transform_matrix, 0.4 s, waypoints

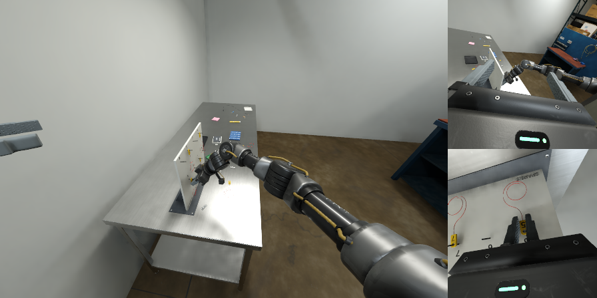R 682 62 155, 19 62 -76, -95 30 1, 14. L 415 290 606, 62 -77 -12, -77 -63 11, 110. Base. Camera 137 -12 734, 81 -12 -58, -15 -99 0
right matrix: -0.231 -0.954 0.192 0.682 -0.721 0.300 0.625 0.062 -0.653 0.006 -0.757 0.155; gripper: 0.014
left matrix: 0.163 -0.767 0.620 0.415 -0.027 -0.632 -0.775 0.290 0.986 0.110 -0.124 0.606; gripper: 0.110
base: 0.000 0.000 0.000

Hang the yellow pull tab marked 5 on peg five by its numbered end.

right matrix: -0.232 -0.953 0.194 0.682 -0.721 0.302 0.624 0.063 -0.653 0.005 -0.757 0.154; gripper: 0.032
left matrix: 0.163 -0.768 0.620 0.414 -0.027 -0.632 -0.775 0.289 0.986 0.109 -0.124 0.606
